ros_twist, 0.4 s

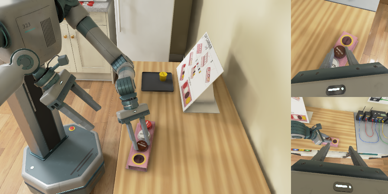R 600 -258 295, 60 24 -76, 37 -93 0, 80. L 705 -109 48, 46 -31 -83, -56 -83 0, 46. Base. Camera 990 -669 834, -34 69 -64, 89 45 2

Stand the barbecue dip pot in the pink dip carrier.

right_twist: {linear: {x: 0.000, y: 0.000, z: 0.000}, angular: {x: 0.00, y: 0.00, z: 0.00}}
right_gripper: {position: 0.080}
left_twist: {linear: {x: -0.001, y: 0.000, z: -0.003}, angular: {x: 0.02, y: 0.00, z: 0.00}}
left_gripper: {position: 0.059}
cmd_vel: {linear: {x: 0.000, y: 0.000}, angular: {z: 0.000}}
